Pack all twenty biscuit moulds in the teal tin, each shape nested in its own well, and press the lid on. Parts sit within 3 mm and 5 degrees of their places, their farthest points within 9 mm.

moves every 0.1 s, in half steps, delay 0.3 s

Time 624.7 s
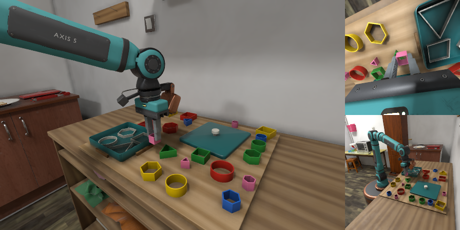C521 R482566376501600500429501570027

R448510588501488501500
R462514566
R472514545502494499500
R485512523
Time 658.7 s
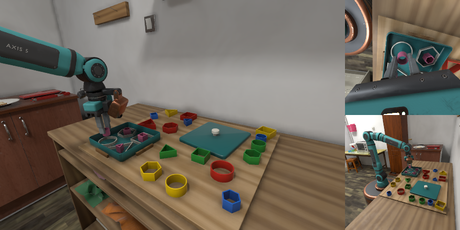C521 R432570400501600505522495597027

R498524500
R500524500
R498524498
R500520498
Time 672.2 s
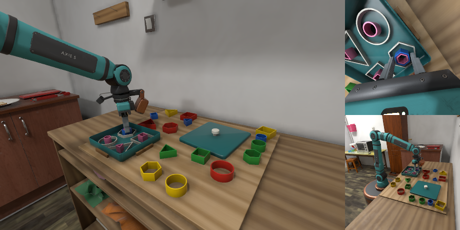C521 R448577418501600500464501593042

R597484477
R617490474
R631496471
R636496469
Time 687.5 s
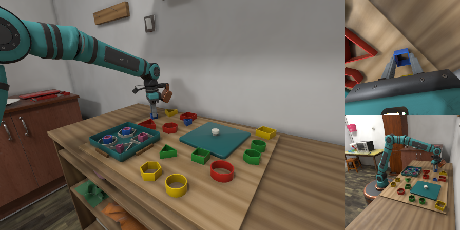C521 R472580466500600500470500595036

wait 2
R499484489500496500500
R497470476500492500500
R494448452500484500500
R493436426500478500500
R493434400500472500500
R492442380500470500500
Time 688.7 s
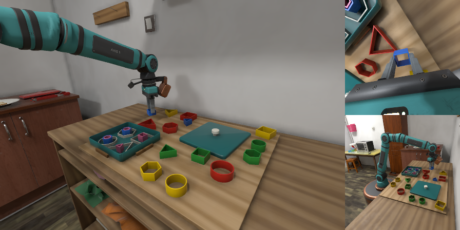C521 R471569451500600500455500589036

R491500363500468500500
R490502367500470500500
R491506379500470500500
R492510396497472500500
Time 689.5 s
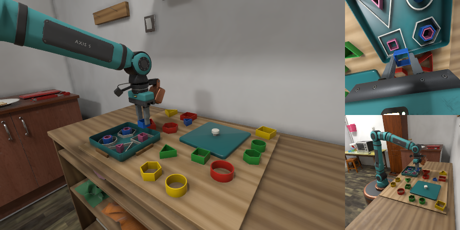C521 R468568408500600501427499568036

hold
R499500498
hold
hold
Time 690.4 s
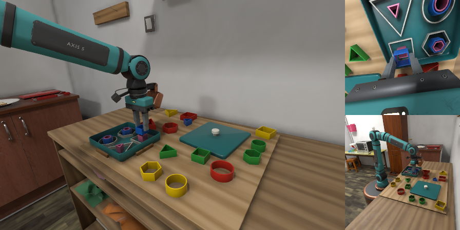C521 R468571402500600500422500562036

R497524500
R497526500
R499524498
R499520498
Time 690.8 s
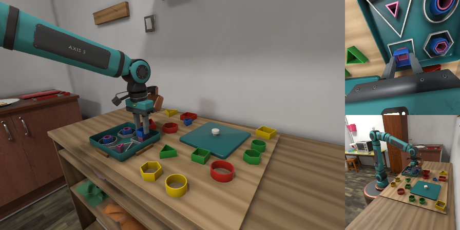C521 R468574402500600500422500563036

R499516498
hold
hold
hold
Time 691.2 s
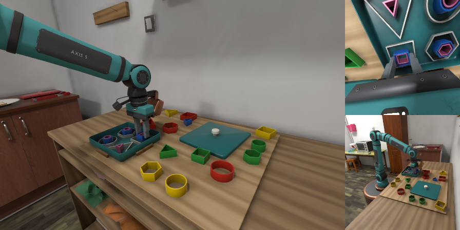C521 R468578402500600500422500563036

R499500498500500500510
R499500498500500500506
R499496498
R499486498
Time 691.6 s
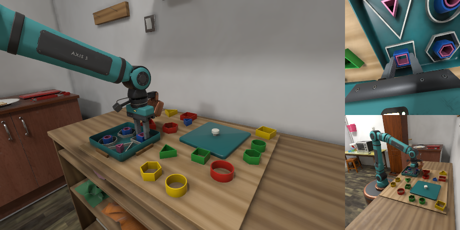C521 R468579402500600500422500563038

R500474500
R507460505
R516452513
R533458528500502500500
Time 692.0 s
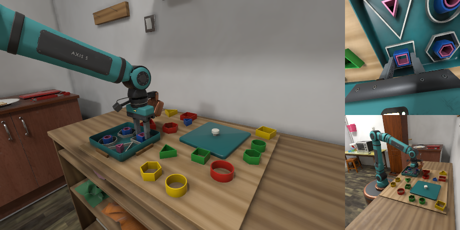C521 R468578401500600500422500563042

R550470542500504500507
R570484557500506500500
R585492568
R593496576500506500500
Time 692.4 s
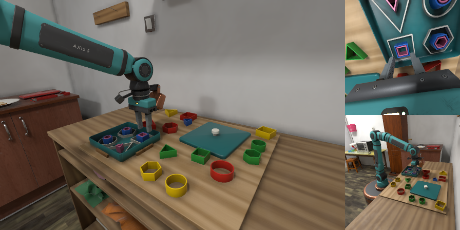C521 R471572404500600500423500563046

R596498578
R596498581502506499500
R597498580500506497500
R596498580500506497500
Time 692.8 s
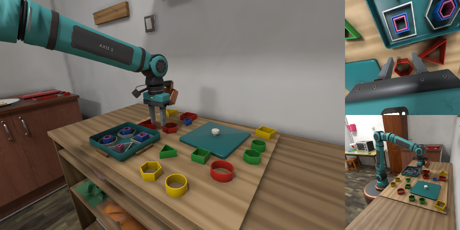C521 R485570416499600500425500566049

R596500578
R587502572501504499500
R573504560500506500500
R554502545
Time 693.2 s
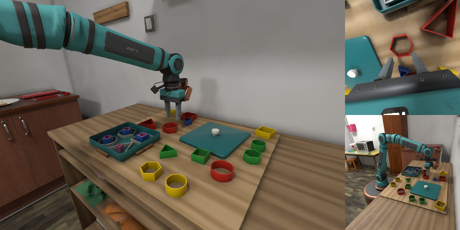C521 R501570429500600500427500568049

R536502529
R520502514
hold
hold
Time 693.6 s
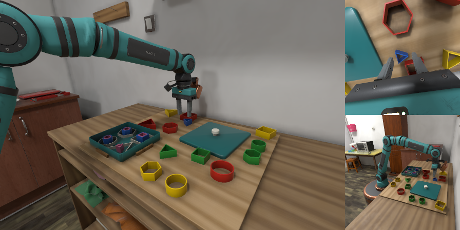C521 R513571439500600499429500570049

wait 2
R497510497501502499500
R496522496
R496532496
R497536497
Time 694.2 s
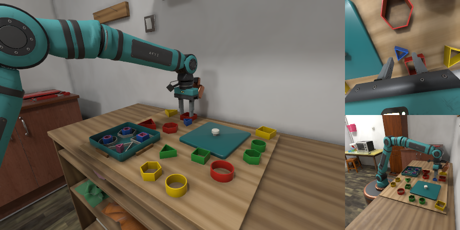C521 R515572440500600500429500570049

R499530499
R499524499
R499512499
hold
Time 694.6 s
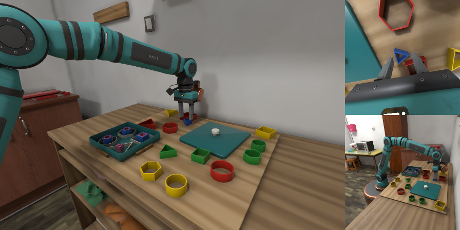C521 R515576440501600500429500571049

R499500499
R499498499500500500484
hold
hold
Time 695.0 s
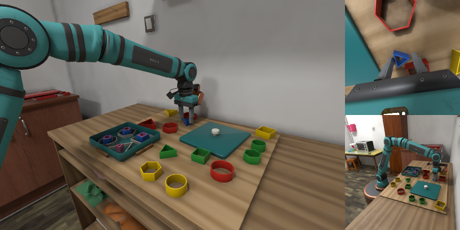C521 R515580440500600500430500571049

hold
R500498500500500500496
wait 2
R491484492500498500500
R482470485500494500500
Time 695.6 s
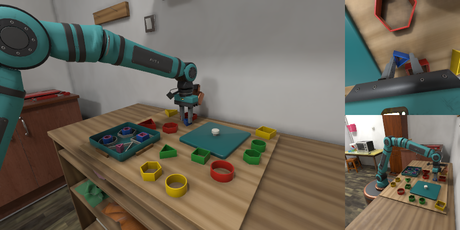C521 R515580440500600500430500571037

R462448468500488500500
R445436453500482500500
R424436434500478500500
R409444420500476500500
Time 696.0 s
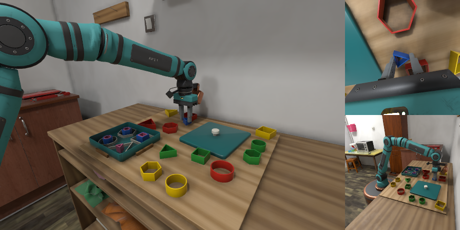C521 R513578438500600500428500570037

R398462413500474500500
R397480411500474500500
R395492410500474500500
R396498409500474500500
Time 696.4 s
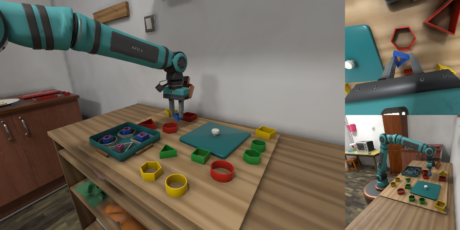C521 R501568428501600500420500560037

R395498410501474502500
R393498409499474503500
R395496410498474501500
R396498410498474501500
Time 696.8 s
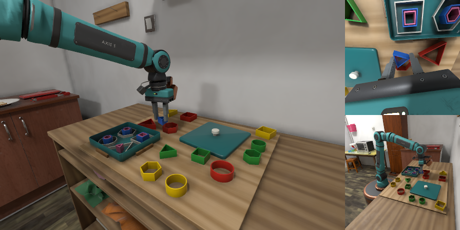C521 R484567413501600501412501547037

R396500409500474500500
R398502412500476500500
R407506419500476500500
R419510430498478501500
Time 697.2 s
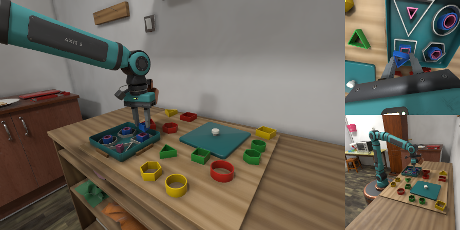C521 R467567398501600500406500534037

R441514447499480502500
R460514466500486502500
R478510482
R490506492
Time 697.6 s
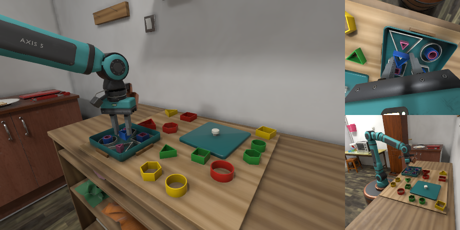C521 R452568385501600500402501521037

hold
R498500498
hold
hold
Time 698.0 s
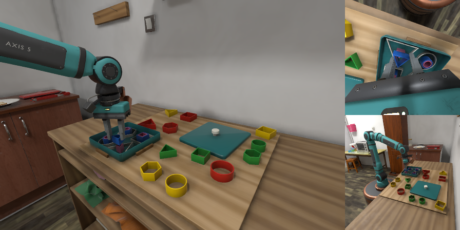C521 R449570382500600501401500516037

hold
R500502498500498498500
R500508498
R500514498
R500518498
R500522498
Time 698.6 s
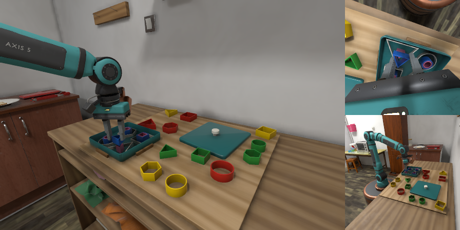C521 R448571382500600501401500516037

R498524498
R498524500
R498524500
R500520500
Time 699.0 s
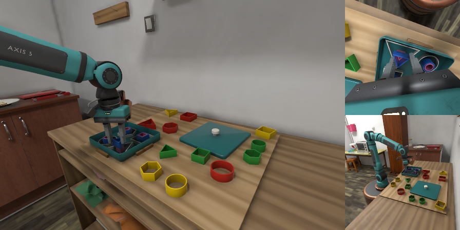C521 R449574382501600501401500515037

R500516498
hold
R498504498
hold
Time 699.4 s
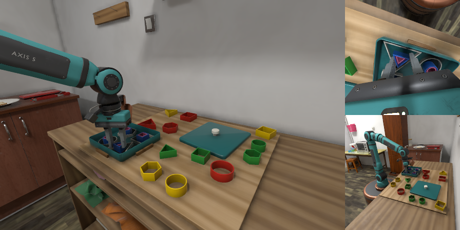C521 R449578382500600500401500515037

hold
R498498500500500500510
R500498500500500500506
hold
R500498498
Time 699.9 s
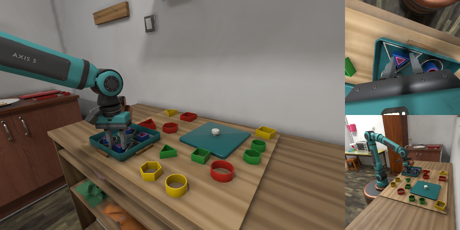C521 R449579382501600501401500515037

R498496498
R498486498
R500474498
R502460498
R508452499
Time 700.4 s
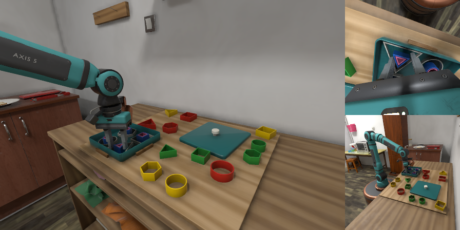C521 R449579382500600501401500515043

R524458498
R546470497500500500515
R578482496
R602492495
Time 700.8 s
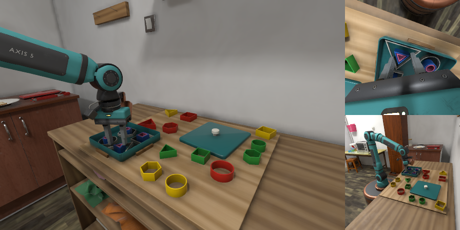C521 R449574382501600501401500515043

R624496493
R637498493
R642498492
R644498492
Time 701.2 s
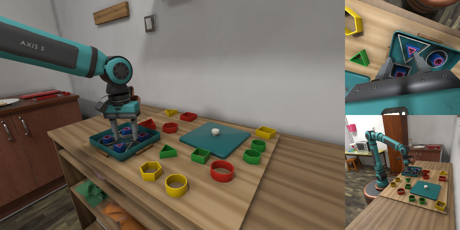C521 R460570382500600501401500515058

R644498492
R644498492
R645498494
R644498492
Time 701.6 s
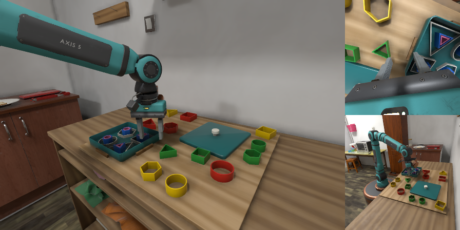C521 R483570381500600501401500515058

R644500492
R642500492
R643498494
R643498494
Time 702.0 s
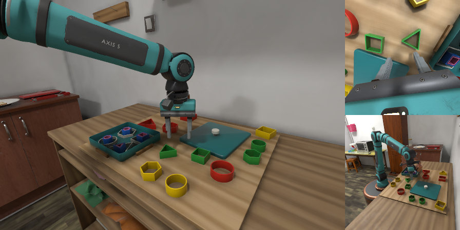C521 R507570380500600501401500515058

R643498494
R645498494
R643498494
R639500495
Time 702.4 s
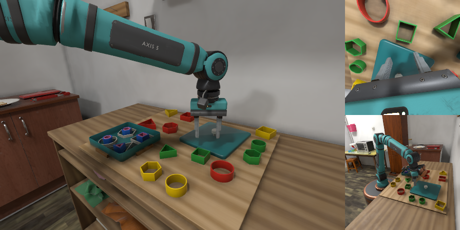C521 R531570379500600501401500515058

R627502495498500500500
R609502495
R578504496
R552502496500500498500
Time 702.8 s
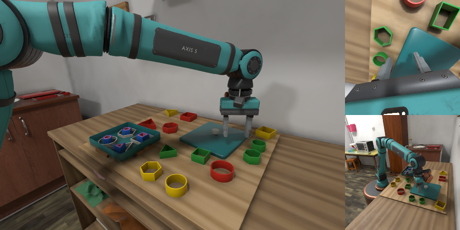C521 R555570378500600501401500515058

R526502498
hold
hold
hold
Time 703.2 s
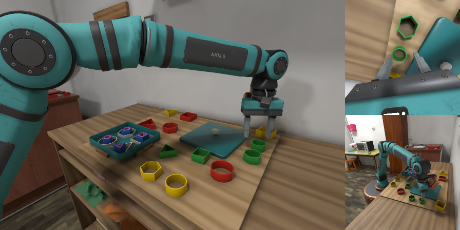C521 R571572377499600500401499515058

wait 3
R496496501
hold
hold
R498508502
R498520502
R498532502
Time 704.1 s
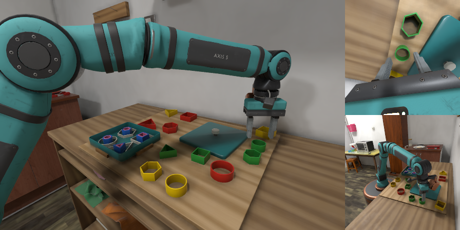C521 R572572377500600500401500515058

R498534500
R498530498
R498522500
hold
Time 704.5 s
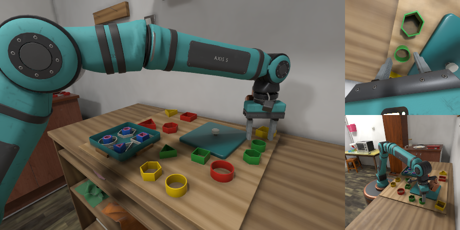C521 R572575378500600500401500515058

R496504501
hold
R498498498500500500484
hold
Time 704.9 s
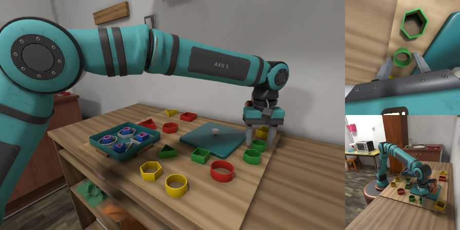C521 R572580378500600500401500515058

hold
hold
hold
hold
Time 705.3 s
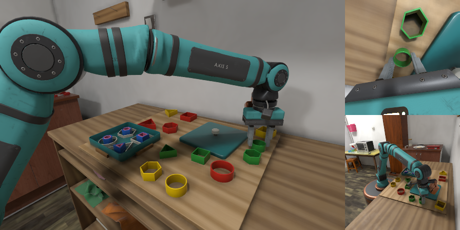C521 R572580377500600500401500515045

R488484502
R474470504
R451448508
R429434511
R403434515
R383442518
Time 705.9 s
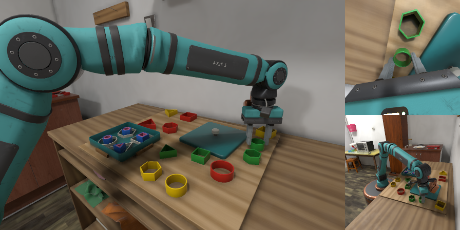C521 R570578378500600500401500515045

R372462522
R368478522
R366492521
R366496521
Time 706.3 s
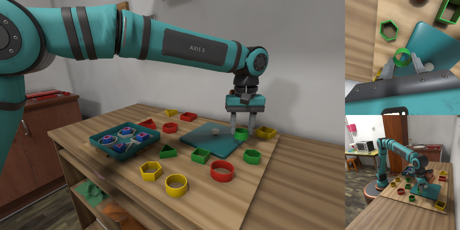C521 R555568380500600500401500515045

R366496521
R366496521
R366496521
R366496521
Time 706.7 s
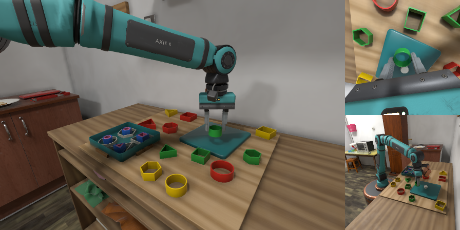C521 R533567384500600500401500515045

R366496521
R366496521
R366498521
R366498521
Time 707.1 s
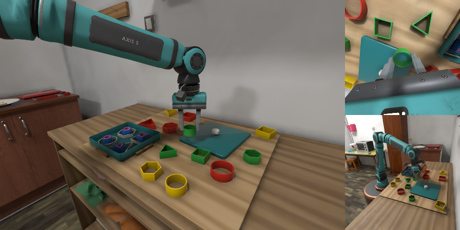C521 R511566387500600500401500515045

R366498521
R366496521
R366496521
R366496521
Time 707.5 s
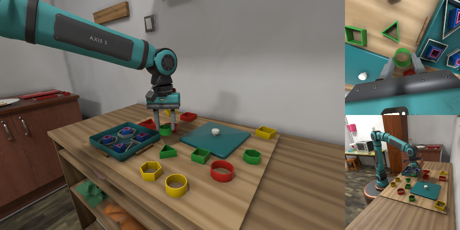C521 R489566391500600500401500515045

R368498520
R368498520
R368500520
R370502520
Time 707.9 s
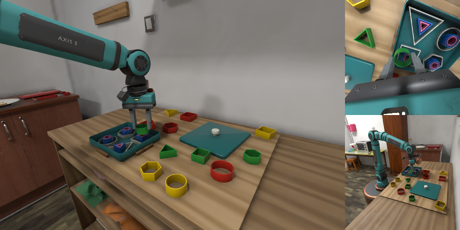C521 R467566394500600500401501515045

R381506518
R399510514
R425512510
R449514508
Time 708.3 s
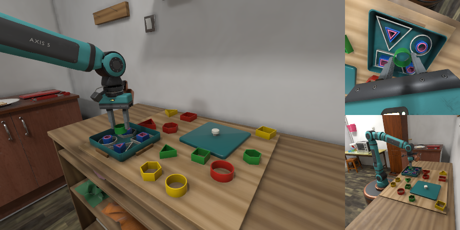C521 R446567398501600500401501515045

R472510504
R486508502
hold
hold
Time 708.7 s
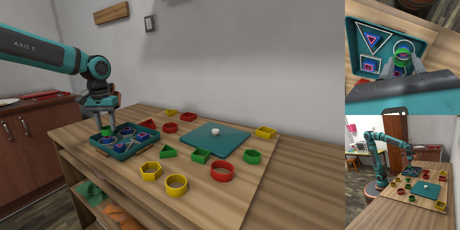C521 R433569400500600500401500515045

hold
R500498498
hold
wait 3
R502498498
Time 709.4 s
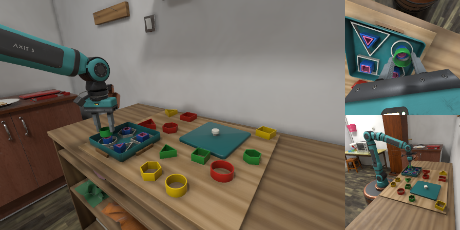C521 R432570400500600500401500515045

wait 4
R499502496
R499508496502500500500
R499514496
R500520498
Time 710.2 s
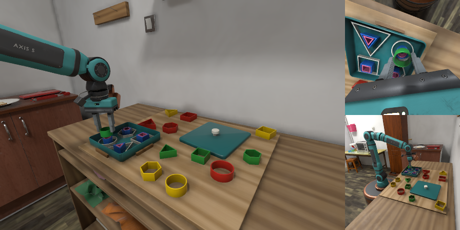C521 R433570400500600500401500515045

R500522498
R500524498
R498524498
R498524498
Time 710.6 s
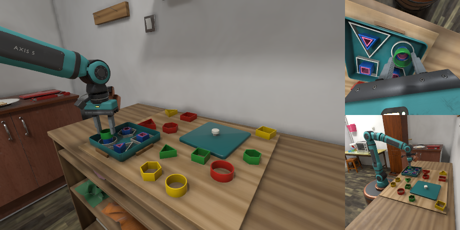C521 R433573400500600501401500515045

R498520500
R500516500
hold
R500504498
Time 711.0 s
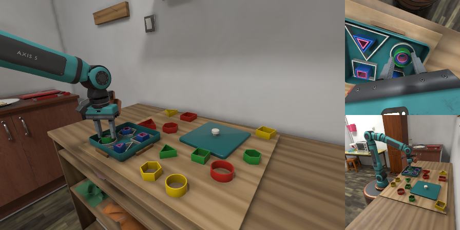C521 R433577399500600501401500515045

hold
hold
R500500498500500500506
hold
hold
